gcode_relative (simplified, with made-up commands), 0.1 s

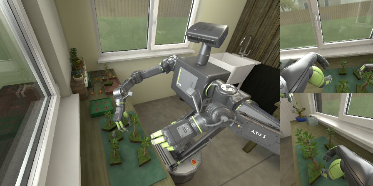R 495 44 95, -38 45 -80, 76 65 0, 27, tips 15 26 124, 24 67 125, 7 68 125, -10 40 66, -21 39 60. L 443 284 293, 27 -48 -84, -95 -27 -16, 27, tips 15 -26 124, 23 -67 125, 6 -68 125, -10 -40 66, -21 -39 60. Base. Camera 632 534 707, -32 -75 -58, -93 37 3

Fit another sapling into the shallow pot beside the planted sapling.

T1 G91 G1 X-1.2 Y1.6 Z-2.2 A0.0 B0.0 C0.0 S26.5
